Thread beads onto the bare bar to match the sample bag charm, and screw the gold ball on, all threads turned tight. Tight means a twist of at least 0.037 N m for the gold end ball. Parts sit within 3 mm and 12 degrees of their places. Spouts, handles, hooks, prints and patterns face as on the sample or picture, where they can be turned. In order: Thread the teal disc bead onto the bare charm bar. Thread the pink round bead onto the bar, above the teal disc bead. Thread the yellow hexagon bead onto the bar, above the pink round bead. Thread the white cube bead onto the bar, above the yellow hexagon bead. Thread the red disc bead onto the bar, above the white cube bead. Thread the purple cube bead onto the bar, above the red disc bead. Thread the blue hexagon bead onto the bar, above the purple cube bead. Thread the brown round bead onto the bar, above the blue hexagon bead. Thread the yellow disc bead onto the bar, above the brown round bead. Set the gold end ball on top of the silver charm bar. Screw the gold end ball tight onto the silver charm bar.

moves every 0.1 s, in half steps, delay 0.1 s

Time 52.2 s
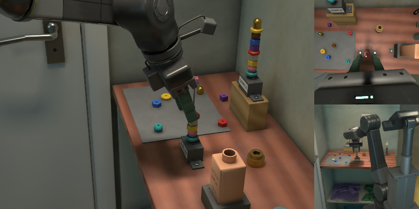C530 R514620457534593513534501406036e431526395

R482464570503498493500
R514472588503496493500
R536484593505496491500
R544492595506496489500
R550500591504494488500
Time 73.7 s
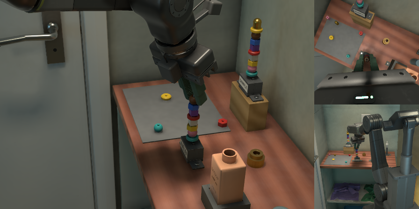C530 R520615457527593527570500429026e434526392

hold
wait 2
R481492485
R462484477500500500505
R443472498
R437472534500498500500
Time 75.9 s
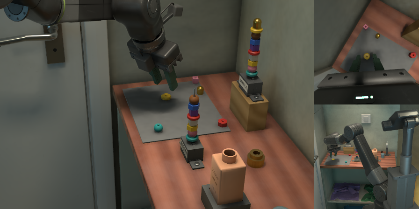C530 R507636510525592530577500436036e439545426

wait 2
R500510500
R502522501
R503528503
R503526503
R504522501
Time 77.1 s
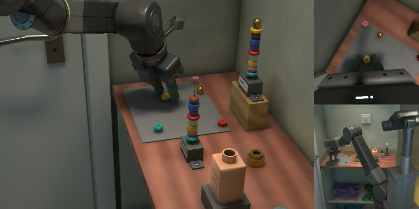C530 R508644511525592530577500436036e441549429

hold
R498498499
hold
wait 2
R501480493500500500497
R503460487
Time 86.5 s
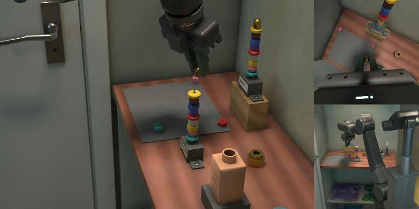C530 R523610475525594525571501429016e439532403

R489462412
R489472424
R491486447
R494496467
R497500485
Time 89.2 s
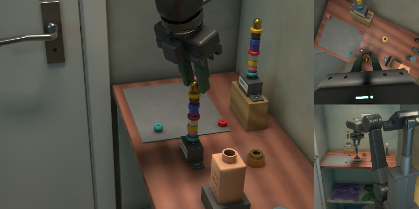C530 R520608457519596519570500429028e435527393

R497500495477500522500
R497500495479500519500
R495500496486500514500
R495498496492500509500
R497498497
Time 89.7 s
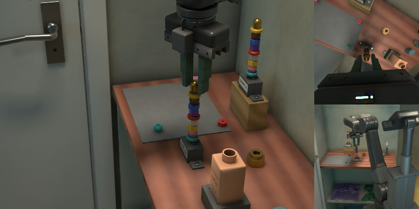C530 R519609456501600501570500429028e444534402

hold
hold
R498500499500460500500
R498500499500418500500
R498498499500404500500
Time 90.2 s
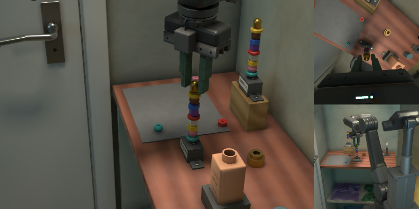C530 R519609456500600501583500444028e445534402

R498498499500404500500
R500498497500402500500
R500498497500402500500
R498498499500402500500
R498498499501402498500
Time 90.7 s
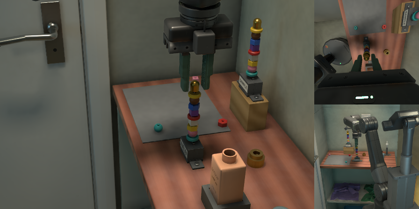C530 R519609456499600501595501532028e445534403

R498498499501402498500
R498498499500404500500
R498500499500404500500
R498500499500402500500
R500498497501402498500
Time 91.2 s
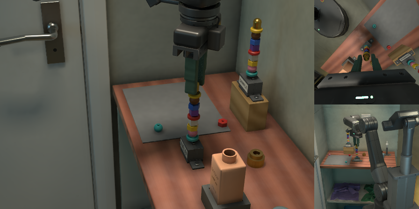C530 R519609456499600500523500597028e445534403

R498498499501402498500
R498498499500402500500
R498498499500410500500
R500500497500444500500
R500498497500480500500
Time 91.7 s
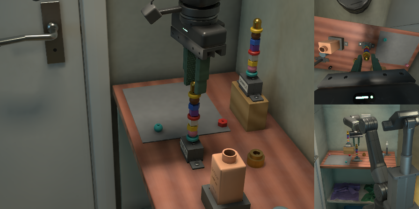C530 R519609456499600500449500586028e445534403

R498498499
R498498499500500500485
hold
hold
hold
hold
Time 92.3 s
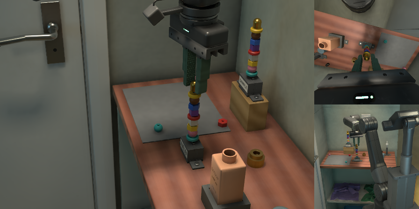C530 R519609456499600499446500584016e445534403

hold
R498500499501508498496
R498500499501546498500
R498498499500588500500
R498498499500608500500
R498500499500610500500
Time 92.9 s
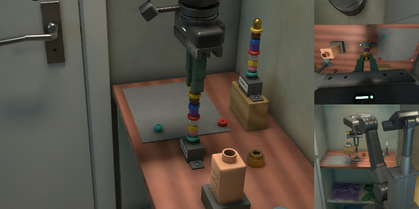C530 R519609456499600500487500599016e445534403

R498498499500610500500
R498498499500610500500
R498498499500610500500
R498498499500612500500
R498498499500612500500
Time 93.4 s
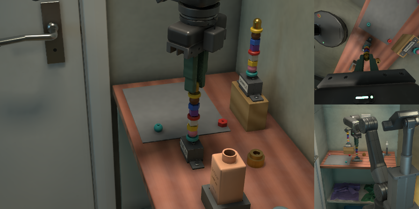C530 R519609456499600500572500569016e445534403

R498498499501610498500
R500498497501610498500
R500498497500610500500
R498498499500612500500
R498498499500612500500
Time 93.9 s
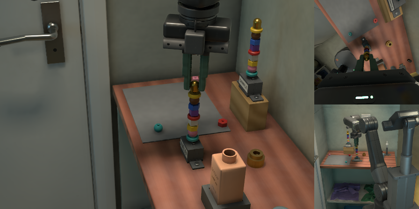C530 R519609456500600501593500463016e445534402

R498498499500610500500
R500498497500610500500
R498498499500610500500
R498498499500612500500
R498498499500612500500
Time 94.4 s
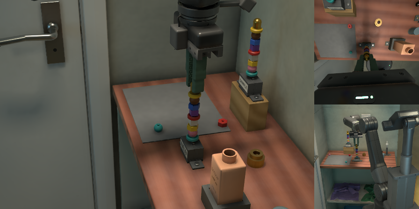C530 R519609456500600500525500403016e445534403

R500498497500610500500
R500498497500610500500
R498498499501610498500
R498498499500612500500
R498498499500612500500
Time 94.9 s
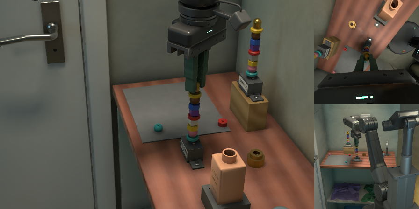C530 R519609456500600500422500437016e445534403

R498500499500610500500
R497498497500610500500
R498498499500610500500
R498498499500604500510
R498498499500566500509
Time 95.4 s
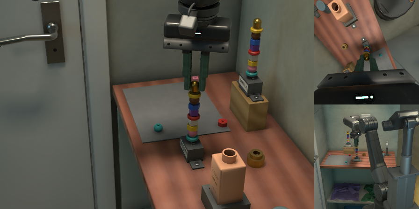C530 R519609456500600500403500526016e445534403

hold
hold
hold
hold
hold
hold
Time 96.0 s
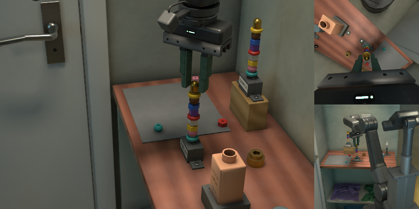C530 R519609456500600500415500552025e445534403

R498500499500454500500
R498500499500408500500
R498498499500392500500
R500498497502390501500
R500498497502388501500
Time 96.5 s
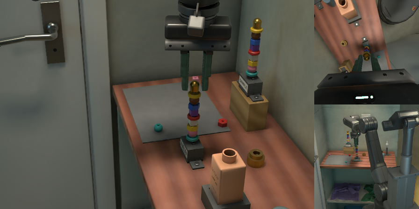C530 R519609456500600499400500491025e445534403

R498498499501388498500
R498498499501390498500
R497498497500390500500
R498500499499390502500
R498498499500388500500
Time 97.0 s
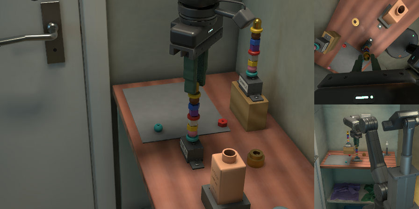C530 R519609456500600500467500405025e445534403

R498498499502388501500
R497498497502390501500
R498500499500390500500
R500498497500390500500
R500498497500390500500
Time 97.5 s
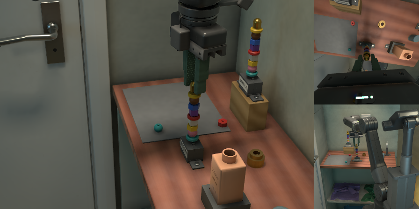C530 R519609456499600500565501424025e445534403

R498498499500388500500
R498498499500388500500
R498498499500390500500
R498500499502390501500
R498500499502390501500
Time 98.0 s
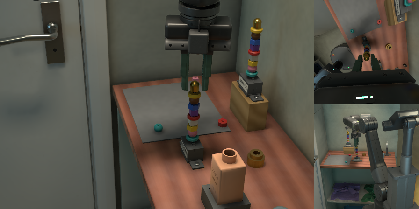C530 R519609456499600499600501508025e445534403

R500498497501388498500
R500498497501388498500
R498498499500390500500
R498498499500390500500
R498498499500390500500
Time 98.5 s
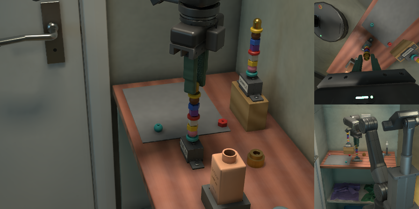C530 R519609456499600499543501590025e445534403

R498498499500390500500
R498500499502388501500
R498498499502396501500
R500498497500436500500
R498498499500478500500
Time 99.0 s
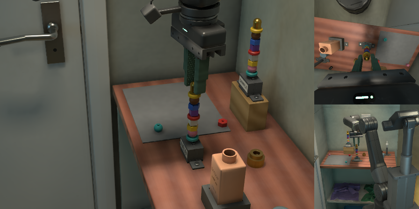C530 R519609456500600499448501585025e445534403

R498500499500496500500
R498498499500500500488
hold
hold
hold
hold
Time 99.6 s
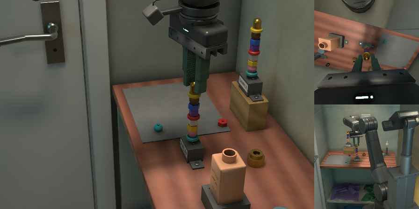C530 R519609456499600499446500584017e445534403

hold
R498500499501508498496
R498500499501546498500
R498500499500588500500
R500500497500606500500
R500500497500610500500
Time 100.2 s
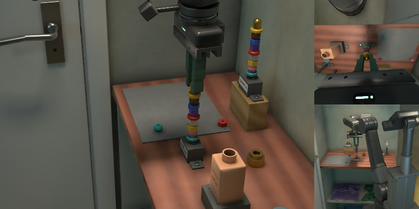C530 R519609456500600499487500599016e445534403

R498498499500610500500
R498498499498610499500
R498498499498612499500
R498498499500612500500
R498498499500610500500
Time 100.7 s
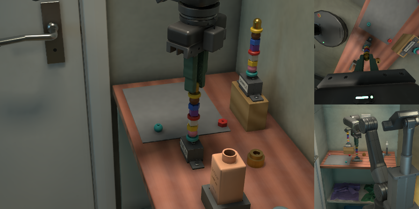C530 R519609456499600500579501561016e445534403

R498498499500610500500
R498498499500610500500
R500498497500612500500
R500498497500612500500
R498498499500610500500
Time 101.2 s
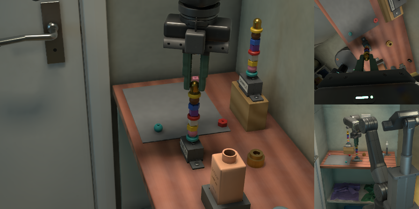C530 R519609456499600500596501472016e445534403

R498498499500610500500
R498498499500610500500
R498498499500612500500
R498498499500612500500
R498498499500610500500
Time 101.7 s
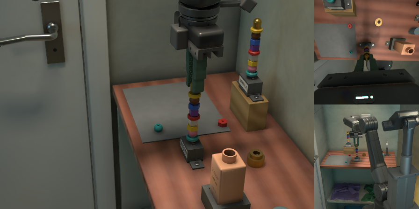C530 R519609456500600500514500401016e445534403

R498498499500610500500
R498498499500610500500
R497498497500610500500
R498498496500612500500
R500498497500612500500
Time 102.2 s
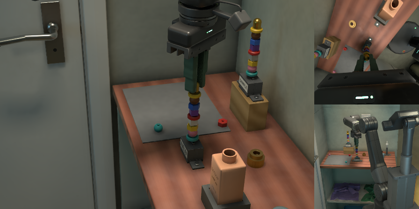C530 R519609456500600500422500437016e445534403

R498498499500610500500
R498498499500610500500
R498498499500612500500
R498498499500604500510
R498498499500564500509
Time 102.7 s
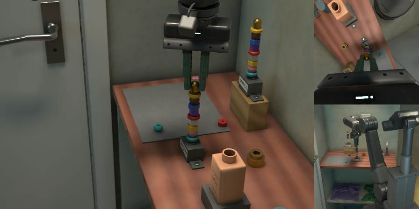C530 R519609456500600500404500526016e445534403

R498498499500522500500
hold
R498498499500500500500
hold
hold
hold
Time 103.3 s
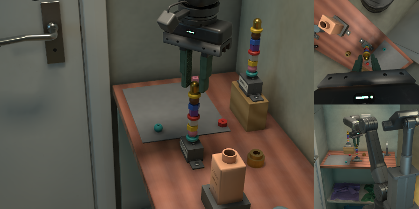C530 R519609456500600500415500553025e445534403

R498500499500454500500
R498500499500408500500
R498500499500390500500
R500498497502388501500
R500498497502388501500
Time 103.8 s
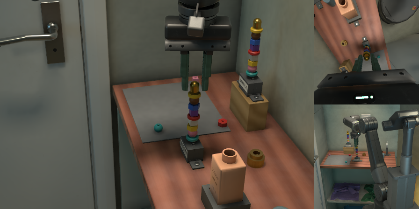C530 R519609456500600500400500490025e445534403

R498498499500390500500
R498498499500390500500
R498498499502390501500
R498500499502390501500
R498500499500388500500
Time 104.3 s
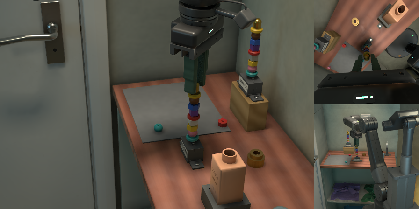C530 R519609456499600500467500405025e445534403

R497498497500388500500
R498498499502390501500
R500498497502390501500
R500500497500390500500
R498500499501390498500
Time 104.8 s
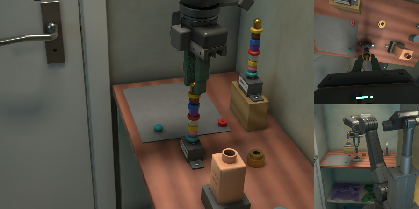C530 R519609456499600500557501418025e445534403

R498498499502388501500
R498498499500388500500
R498500499500390500500
R497498497502390501500
R500498497502388501500
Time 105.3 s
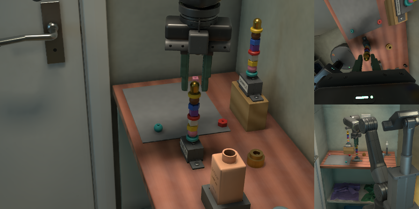C530 R519609456499600499600501508025e445535403

R500498497501388498500
R498500499501390498500
R498498499500390500500
R498498499500390500500
R498500499502390501500
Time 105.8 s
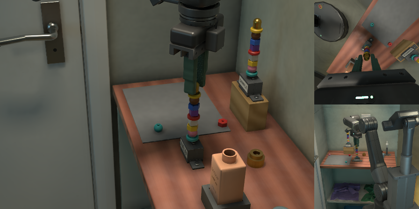C530 R519609456499600499543501590025e445534403

R498498499502388501500
R498498499500388500500
R498498499500398500500
R498500499500436500500
hold
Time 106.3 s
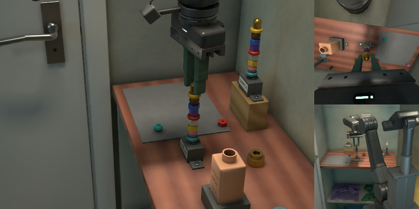C530 R519609456500600499447501585025e445534403

R498498499500496500500
R500498497502500501488
hold
hold
hold
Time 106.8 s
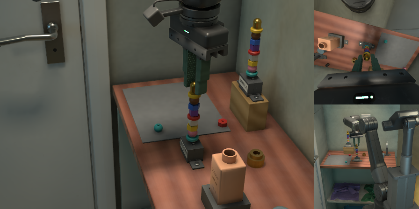C530 R519609456499600499446500584025e445534403

R498498499
hold
R498498499500508500496
R498498499498546499500
R498498499498588499500
R498498499501606498500
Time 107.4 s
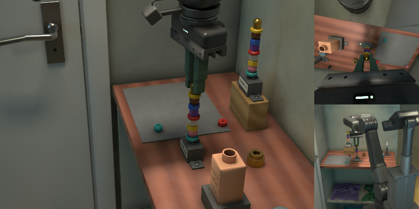C530 R519609456499600499468501595016e445535403

R498498499501610498500
R498498499498610499500
R498498499497610500500
R498498499500610500500
R498498496500612500500
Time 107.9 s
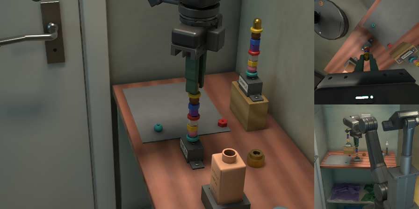C530 R519609456499600499565501576016e445534403

R498498496500612500500
R498498499498610499500
R498498499498610499500
R498498499500612500500
R498498499500612500500
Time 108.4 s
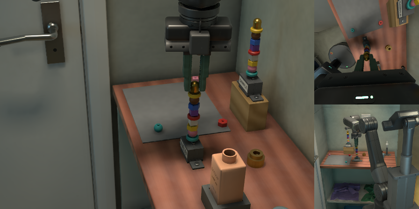C530 R519609456499600499600501493016e445534403

R498498499500610500500
R498498499500610500500
R500498497500610500500
R498498499500610500500
R498498499500612500500
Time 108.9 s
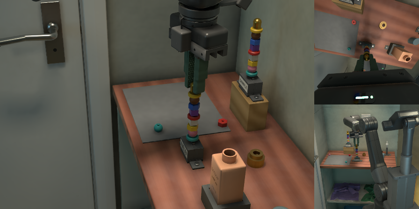C530 R519609456499600500544501410016e445534403

R498498499498612499500
R500498497500610500500
R500498497500610500500
R498498499500612500500
R498498499498612499500
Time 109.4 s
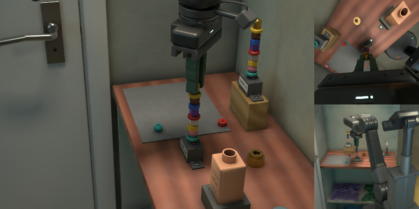C530 R519609456500600501445500417016e445534403

R497498497498610499500
R497498497500610500500
R498498499500610500500
R498498499500610500500
R498498499500604500510
